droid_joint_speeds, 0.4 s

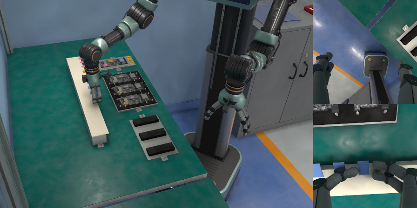R joints 15 21 66 22 -83 -59, 482 -403 41, 0 2 -100, 64 77 2, 25, tips 0 -22 129, 12 21 131, -12 21 131. L joints 21 -4 93 -4 -114 90, 514 216 203, 0 0 -100, 0 -100 0, 126, tips 0 75 145, 12 -74 147, -12 -74 147. Torso joints 904. Base. Camera 1459 432 1004, -70 -37 -61, -49 87 4

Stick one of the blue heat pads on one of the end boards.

[0.01, 0.00, -0.01, 0.00, 0.00, 0.00, 0.87, 0.000, 0.009, -0.001, 0.000, -0.013, -0.001, 0.000, -0.011, -0.001, 0.00, 0.00, 0.00, 0.00, 0.00, 0.00, 0.00, 0.000, 0.000, 0.000, 0.000, 0.000, 0.000, 0.000, 0.000, 0.000, 0.000, 0.000, 0.000, 0.000]
